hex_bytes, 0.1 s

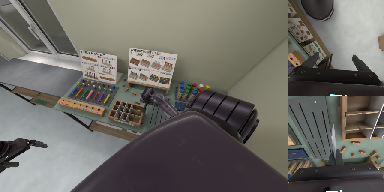R 40 673 409, 8 95 29, -97 0 25, 2. L -556 565 49, 0 100 0, -76 0 -65, 110. Base. Head -41 54. Camera 1633, 0 81 58, 100 0 0

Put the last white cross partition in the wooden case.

8A58F57D7800800800FEE800800800800800800000800800800800800
